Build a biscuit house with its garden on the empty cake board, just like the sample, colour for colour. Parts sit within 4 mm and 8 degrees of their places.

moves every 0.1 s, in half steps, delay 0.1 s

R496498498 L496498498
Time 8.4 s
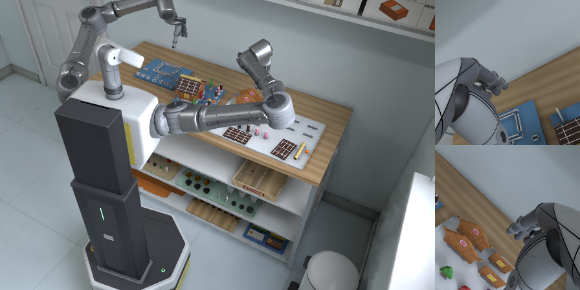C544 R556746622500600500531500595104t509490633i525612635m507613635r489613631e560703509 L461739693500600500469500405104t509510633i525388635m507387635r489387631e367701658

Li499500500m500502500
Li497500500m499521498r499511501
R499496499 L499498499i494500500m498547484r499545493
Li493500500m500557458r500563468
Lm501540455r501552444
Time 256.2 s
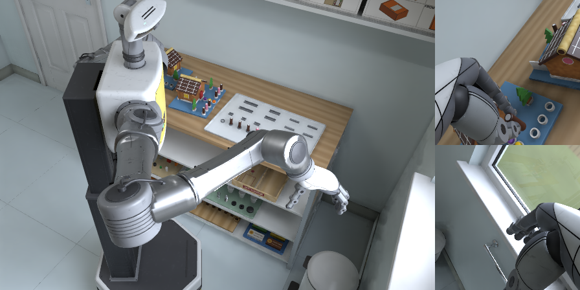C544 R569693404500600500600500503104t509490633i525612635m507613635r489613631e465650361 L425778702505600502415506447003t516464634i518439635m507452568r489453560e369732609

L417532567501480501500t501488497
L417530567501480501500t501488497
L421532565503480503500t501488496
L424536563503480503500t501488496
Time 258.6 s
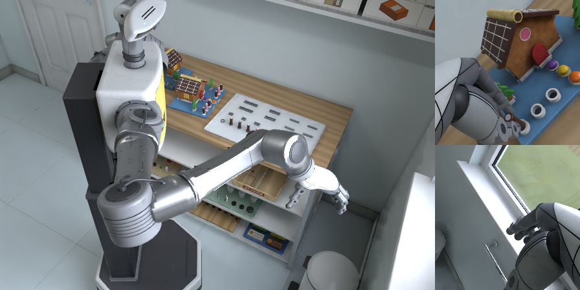C544 R569693404500600500600500503104t509490633i525612635m507613635r489613631e465650361 L397803725503600502431504427003t516464634i518439635m507452568r489453560e381734624

L500506500t500501500i500500499
L500504500i500500499
Li500499500
L499500499t500501499i500499500
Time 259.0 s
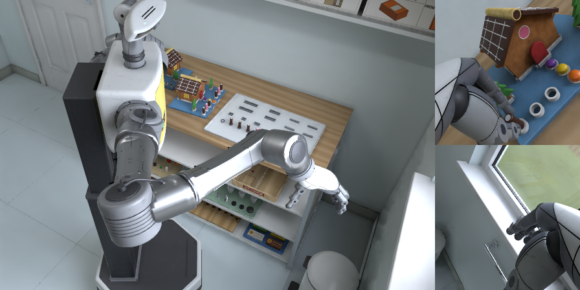C544 R569692404500600500600500503104t509490633i525612635m507613635r489613631e465650361 L397804725503600502431504427005t516466634i517438635m507452568r489453560e382735624

Lt500503499i500497500
Lt499507500i499491500m500501503r500502503
Lt499509500i499488500m500503505r500503507
Lt499506500i499491500m500501507r500503507
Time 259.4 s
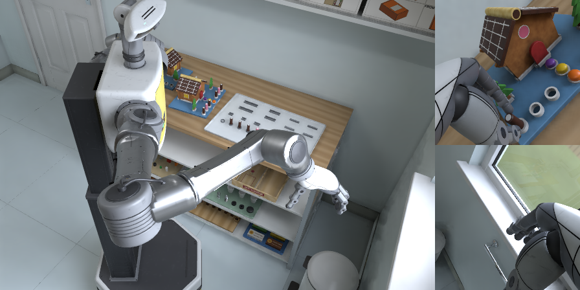C544 R569693404500600500600500503104t509490633i525612635m507613635r489613631e465650361 L397804725503600502431504427012t515471634i517431635m507452570r489454562e382735624

Lt500502500i500496500r500501506
Lt500499500m500500503r500500504
Lm499500502r500500503
L500496500m499500502
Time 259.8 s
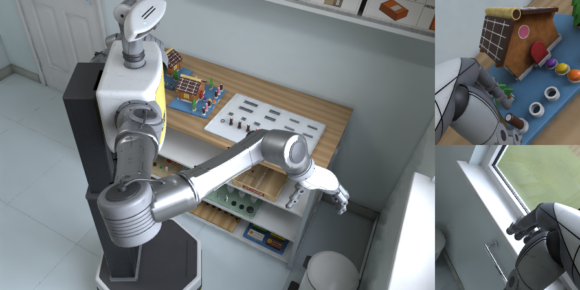C544 R569693404500600500600500503104t509490633i525612635m507613635r489613631e465650361 L397804725503600502431504427018t515474634i517425635m507454576r489456570e382735624

L500478500m500500502
L500456497m500500502
L500428497m500500502
L504410493500502500500m500499502
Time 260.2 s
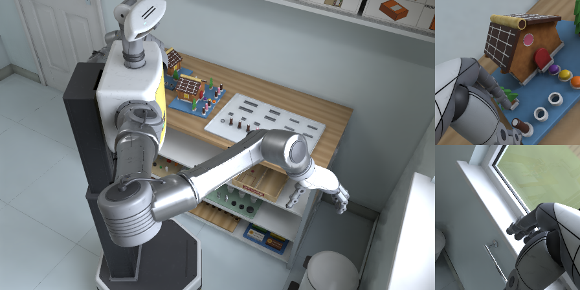C544 R569692404500600500600500503104t509490633i525612635m507613635r489613631e465650361 L397797725503600502431504427018t515474634i517425635m507454578r489456571e380733623

L525418480500508500500
L549440462499514499500
L570464448499520499500
L581478440499522499500e488514470
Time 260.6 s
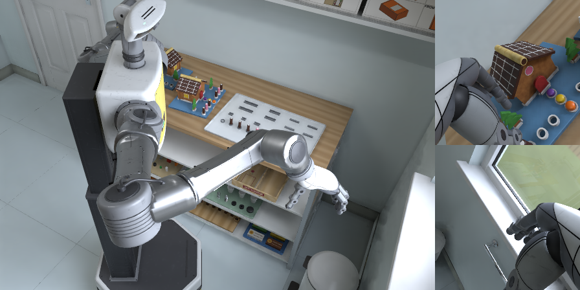C544 R569692404500600500600500503104t509490633i525612635m507613635r489613631e465650361 L404782720502600503426503432018t515474634i517425635m507453580r489456571e372728618

L586484436500524497500
L587486435500526497500
L587486435497526497500
L587486435497524497500
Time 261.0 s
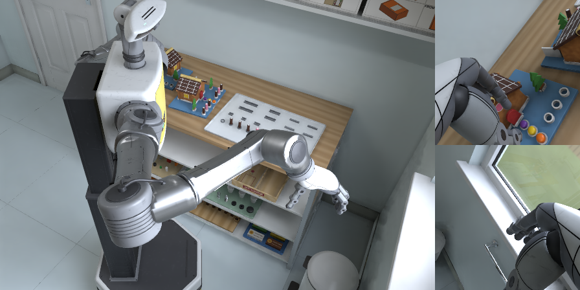C544 R569693404500600500600500503104t509490633i525612635m507613635r489613631e465650361 L423778706503600503415504447018t515474634i517425635m507453580r489456571e370730612

L587486435499524499500
L587486435499526499500
L587488435499526499500
L587488435499524499500
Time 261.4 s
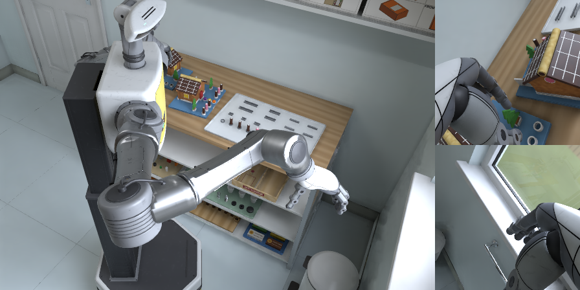C544 R569693404500600500600500503104t509490633i525612635m507613635r489613631e465650361 L441775692503600502407504463018t515474634i517425635m507453580r489456571e370732610

L587492435497526497500
L588494436497526497500e524516516
L588498436499526499500
L587500435499524499500
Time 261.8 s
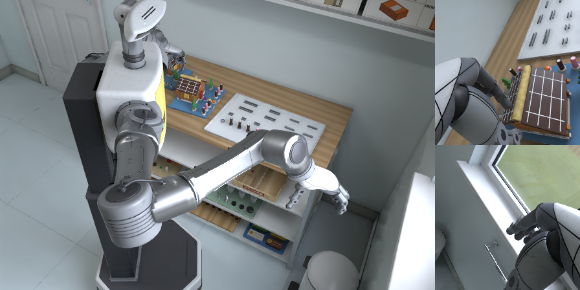C544 R569693404500600500600500503104t509490633i525612635m507613635r489613631e465650361 L461773678504600501402504481018t515474634i517425635m507453580r489456571e373734613

L587500435499524499500
L586502436499526499500
L586508436499524499500
L586514436499524499500e552530526
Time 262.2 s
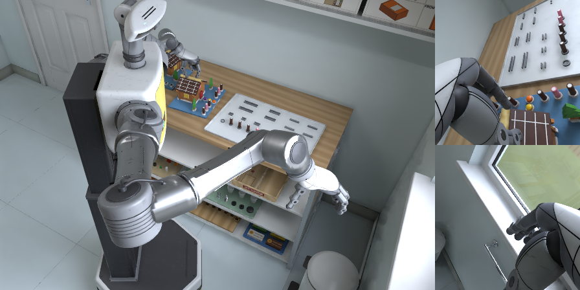C544 R569693404500600500600500503104t509490633i525612635m507613635r489613631e465650361 L480774664504600500400504499018t515474634i517425635m507453580r489456571e380737618

L584518438499524499500e556532524
L584520438500524497500e559530525
L583520436501524499500e561530525
L581520438499524499500e566530523
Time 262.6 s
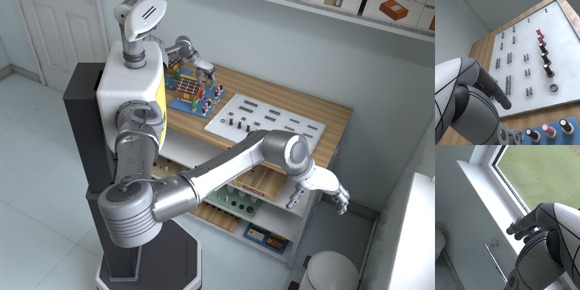C544 R569693404500600500600500503104t509490633i525612635m507613635r489613631e465650361 L499778650504600499402504517018t515474634i517425635m507453580r489456571e391744624

L581520438499524499500
L581522438499524499500
L583522436499524499500
L584520438500524497500
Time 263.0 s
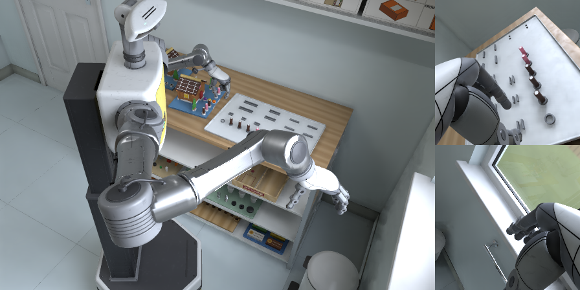C544 R569693404500600500600500503104t509490633i525612635m507613635r489613631e465650361 L517783636504600498406504535018t515474634i517425635m507453580r489456571e407750629

L583520439500522497500e589528507
L581520438499522499500e592528502
L583520436499524499500e593522500
L583520436500524497500e595518499
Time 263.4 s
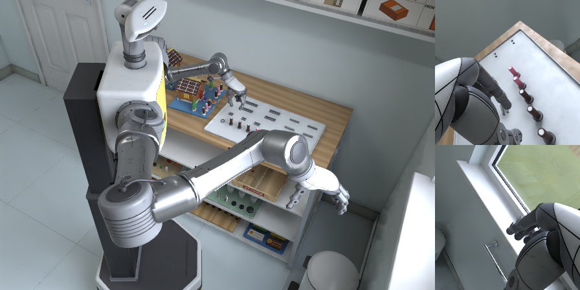C544 R569693404500600500600500503104t509490633i525612635m507613635r489613631e465650361 L536788622504600497414505551018t515474634i517425635m507453580r489456571e426755632

L581520438500522497500e595516493
L580522439499522499500e595514488
L570524448499520499500e584510484
L555528459500516497500
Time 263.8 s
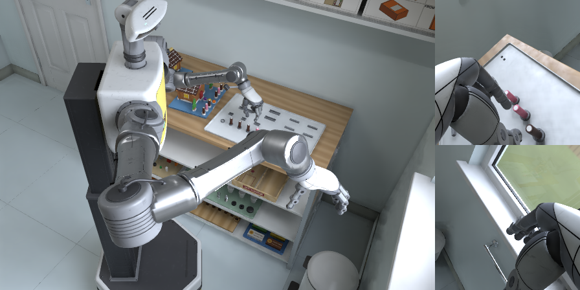C544 R569693404500600500600500503104t509490633i525612635m507613635r489613631e465650361 L554794608503600496424505565018t515474634i517425635m507453580r489456571e447758631

L533526474500510497500
L515518486
L503510494500502500500
hold
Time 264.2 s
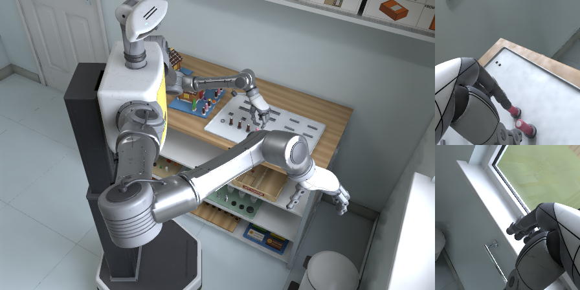C544 R569693403500600500600500503104t509490633i525612635m507613635r489613631e464650361 L561799603504600496429505570018t515474634i517425635m507453580r489456571e456760628

hold
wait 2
L497514503499498499500
L496530501
L496530501
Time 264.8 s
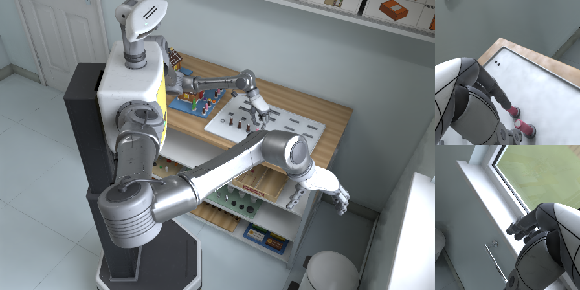C544 R569693403500600500600500503104t509490633i525612635m507613635r489613631e465650361 L561800603504600496429505570018t515474634i517425635m507453580r489456571e456760627

L499522501
L499512501
hold
hold
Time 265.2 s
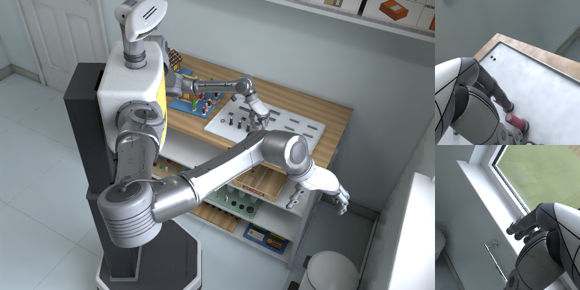C544 R569693403500600500600500503104t509490633i525612635m507613635r489613631e465650361 L561806603504600496428506570018t515474634i517425635m507453580r489456571e456761626

hold
Lt500498501i499503500
Lt501497501i500505500
Lt501496500i500505500
Lt501494500i500505500
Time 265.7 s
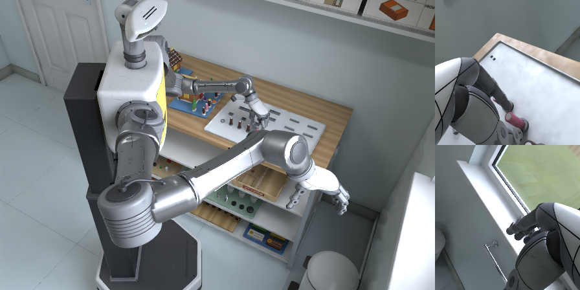C544 R569693403500600500600500503104t509490633i525612635m507613635r489613631e465650361 L561806604504600496428506570015t515471635i516428636m507453580r489456571e456761626

Li500505500
Lt500496500i500505500
Lt501496500i501506500
Lt501495500i501506500
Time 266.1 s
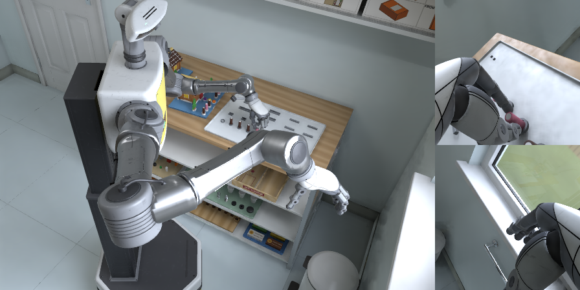C544 R569693403500600500600500503104t509490633i525612635m507613635r489613631e465650361 L561806604504600496428506570006t516466634i517434636m507453580r489456571e456761626

Lt501495500i501506500
Lt500498499i500503499
Lt501494498i501507497m500500498r500500499
Lt501489496i502511495m500500496r500500497
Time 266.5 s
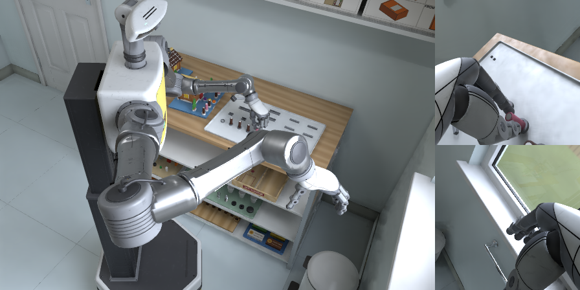C544 R569693403500600500600500503104t509490633i525612635m507613635r489613631e465650361 L561806604504600496428506570003t516464635i517437636m507453580r489456571e456761626

L499492499t501488496
L499482499t501488496m500500497r500500497
L499472501t501488497i501511497m500500497r500500497
L499466501t501489497m500500497r500500497
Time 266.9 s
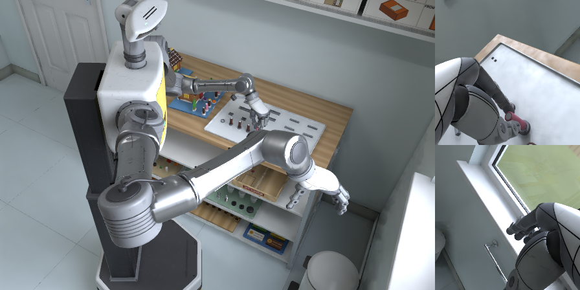C544 R569693403500600500600500503104t509490633i525612635m507613635r489613631e465650361 L561803603504600496428505570001t516463634i518438635m507453575r489456567e456761626

L499472501t501489497m500500497r500500497
L499484501t501489496i502511496m500500497r500499497
Lt501489497m500500497r500499497
Lt501488496m500500497
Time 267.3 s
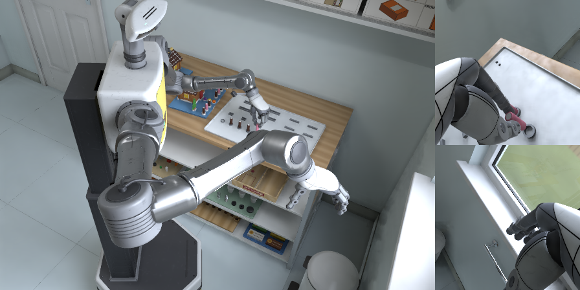C544 R569693403500600500600500503104t509490633i525612635m507613635r489613631e465650361 L561799603504600496428506570002t516464634i517438635m507453572r489456563e456760628

Lt501488496m500500497r500499498
L494486503t501488496m500499498
L490460507500498500500t501488497r500499499e497494508
L472446520500494500500t501489497m500499499r500499499e478490515
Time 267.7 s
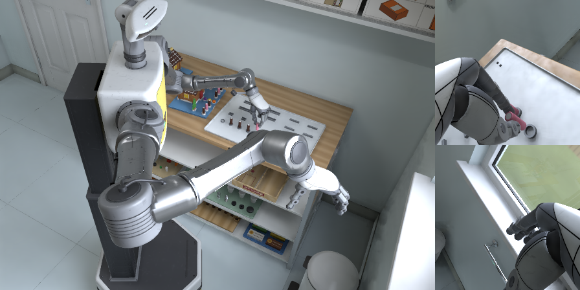C544 R569693403500600500600500503104t509490633i525612635m507613635r489613631e465650361 L560796604504600496428505569002t516463634i517438635m507452568r489454561e456759629

L446448539500488500500t501488497e448488521
L425460554500484500500t501488496
L416470562499480501500t501488496
L414476564499480501500t501488496
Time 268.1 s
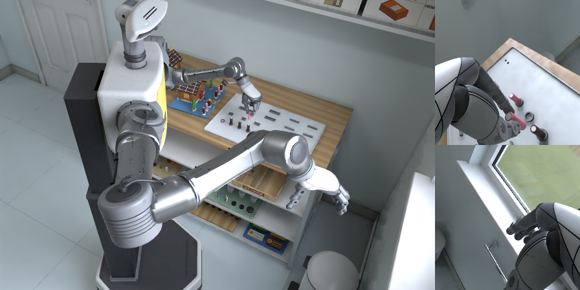C544 R569693403500600500600500503104t509490633i525612635m507613635r489613631e464650361 L548786613505600497422506562002t516463634i517438635m507451568r489454560e445757633

L414478564499480501500t501489496
L414480564500480500500t501489497e411482499
L414480564501480501500e414480493
L414478564500480503500e417476493
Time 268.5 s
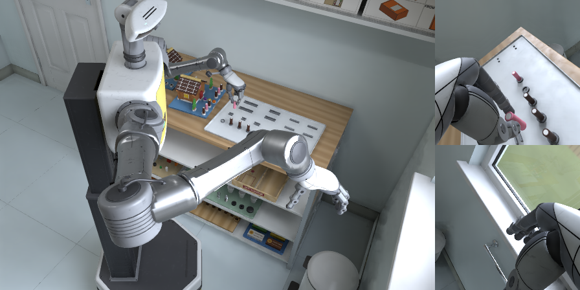C544 R569693404500600500600500503104t509490633i525612635m507613635r489613631e465650361 L530781627506600497413506549002t516463634i517438635m507451568r489454560e425753634

L413478565499478501500t501488497
L413480565499478501500
L414480564501480501500
L416478562501480501500
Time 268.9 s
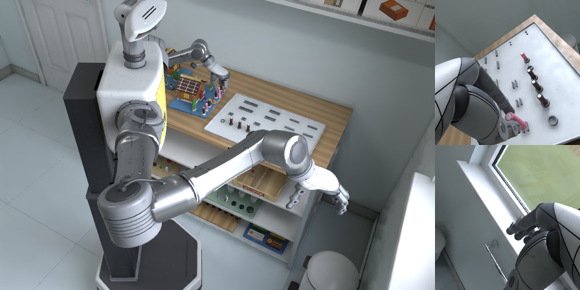C544 R569693404500600500600500503104t509490633i525612635m507613635r489613631e465650361 L511777640506600497406506534002t516463634i517438635m507451568r489454560e406747632

L414478564500480503500e436474478
L414478564499480501500
L414478564500480500500
L414480564501480501500
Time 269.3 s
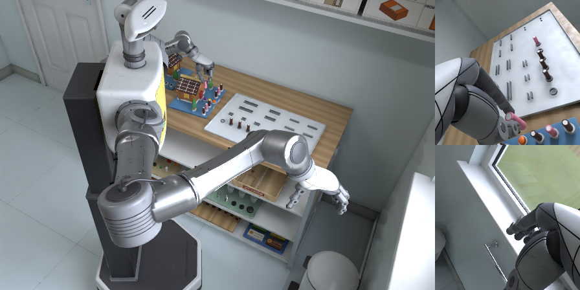C544 R569693404500600500600500503104t509490633i525612635m507613635r489613631e465650361 L493772654506600498402506520002t516463634i517438635m507451568r489454560e391741627

L414480564500480503500
L414482564499480501500
L414488564500480500500
L412494564501478501500e468486475
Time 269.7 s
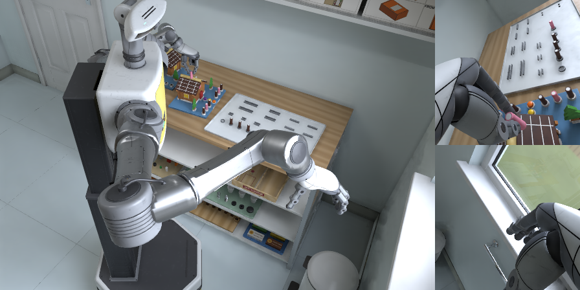C544 R569693404500600500600500503104t509490633i525612635m507613635r489613631e465650361 L475768668506600498400506505002t516463634i517438635m507451568r489454560e380734622

L412496564501478501500
L414504564500480500500
L414512564499480501500
L416520562500480503500
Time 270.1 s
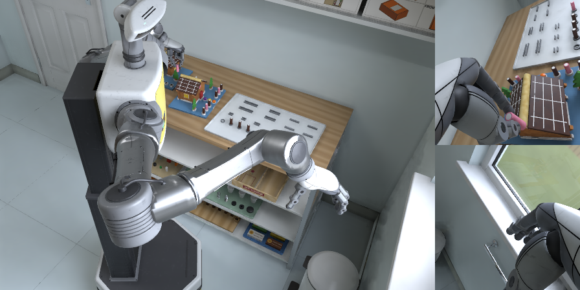C544 R569693404500600500600500503104t509490633i525612635m507613635r489613631e465650361 L456768682506600499401506489002t516463634i517438635m507451568r489454560e374731617

L416526562501480501500
L417530561501480501500
L419532560501480501500
L420532561501478501500
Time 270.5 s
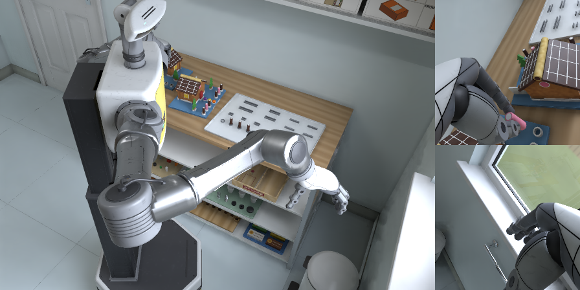C544 R569693404500600500600500503104t509490633i525612635m507613635r489613631e465650361 L438774696506600499404505474002t516463634i517438635m507451568r489454560e371730615

L419532562501478501500
L419532562501480501500
L417532561501480501500
L420534561501480501500
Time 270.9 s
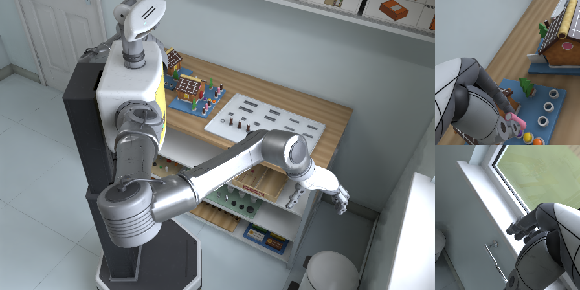C544 R569693404500600500600500503104t509490633i525612635m507613635r489613631e465650361 L420781709506600500409505459002t516463634i517438635m507451568r489454560e373730617

L423538558501482501500
L439548546501486501500
L465560527501490504500
L485556514
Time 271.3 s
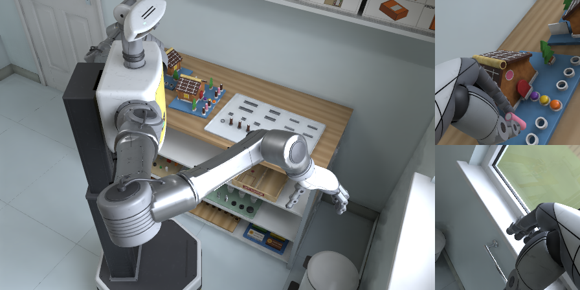C544 R569692404500600500600500503104t509490633i525612635m507613635r489613631e465650361 L405790720506600500414506449002t516463634i517438635m507451568r489454560e378729624

L496540504
L501520499
L500506497
hold
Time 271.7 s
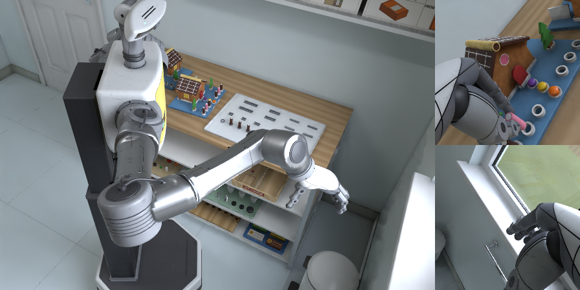C544 R569693404500600500600500503104t509490633i525612635m507613635r489613631e465650361 L404798721505600501415504448002t516463634i517438635m507451568r489454560e381732626

hold
L500500500
L501506499
L504516499501500501500
L503520500501498504500
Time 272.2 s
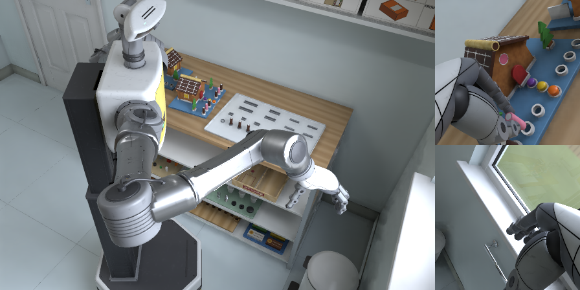C544 R569693404500600500600500503104t509490633i525612635m507613635r489613631e465650361 L404799721504600501415504448002t516463634i517438635m507451568r489454560e382732626

L501518499
L500512497500500500500
L499504499
hold
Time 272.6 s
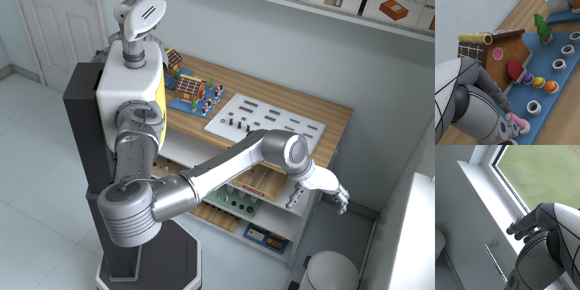C544 R569693404500600500600500503104t509490633i525612635m507613635r489613631e465650361 L404803721503600501415503447002t516463634i517438635m507451568r489454560e383734625

hold
hold
L500502500t501494498i501505498
L500506500t500501500i500501500
Li500499500
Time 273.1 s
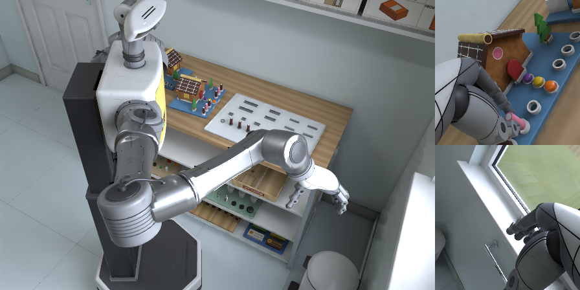C544 R569693404500600500600500503104t509490633i525612635m507613635r489613631e465650361 L404803721503600501415503447003t516463634i517438635m507451568r489454560e383734626

hold
L499500499t500501500i500499500
Li500499500
Lt499505500i499495500m500500501r500500501
